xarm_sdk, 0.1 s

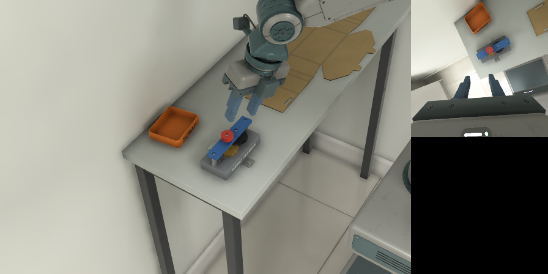R 394 269 208, 27 16 -95, -31 -92 -24, 42. Camera -96 917 961, 48 -52 -71, -79 -61 -8
arm.set_servo_cartesian([394.5, 269.5, 207.7, -165.8, -11.4, -21.7])
arm.set_gripper_position(324)

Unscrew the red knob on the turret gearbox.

arm.set_servo_cartesian([413.4, 259.7, 198.7, -165.6, -2.9, -46.3])
